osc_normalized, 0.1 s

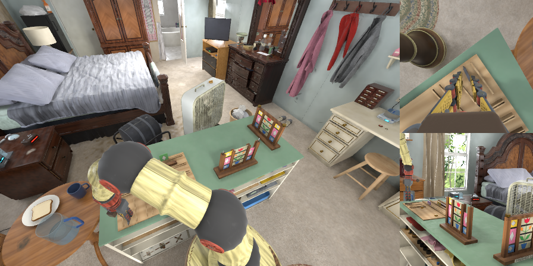R 508 271 64, 0 0 -100, 75 66 0, 20. Base. Camera 42 144 953, 56 -46 -69, -63 -78 1

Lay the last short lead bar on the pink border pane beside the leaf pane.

[0.004, 0.002, -0.009, 0.001, -0.005, 0.148, 0.69, 0.000, 0.000, 0.000]
